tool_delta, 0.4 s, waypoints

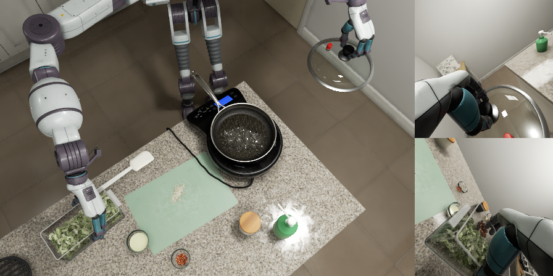R -404 1147 229, -39 85 -35, 66 0 -75, 119, tips 23 -15 151, 30 130 153, 6 120 155. L 527 1026 839, 1 100 0, -56 1 83, 32, tips 21 -29 153, 33 -83 155, 9 -81 155. Base. Camera 2250, 0 91 42, 100 0 0

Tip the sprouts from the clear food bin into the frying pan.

R575515433502500504485t499533505i500478505m500482499 L500501498500500500485t502470491i497519494m500513495 B500500500
